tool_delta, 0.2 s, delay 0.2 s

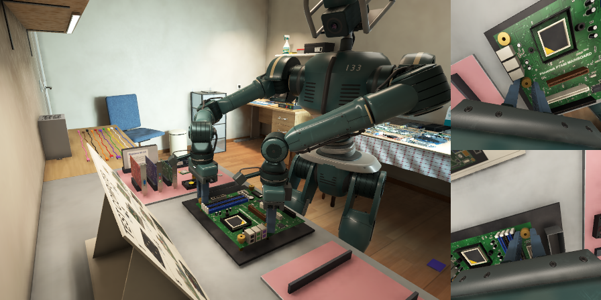R -66 387 717, 0 100 0, -48 0 88, 19. L 119 386 579, 0 100 0, 10 0 99, 25. Base. Camera 443, 0 31 95, 100 -1 0

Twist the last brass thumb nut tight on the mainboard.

R500499499500500499494 L502504500500500400509
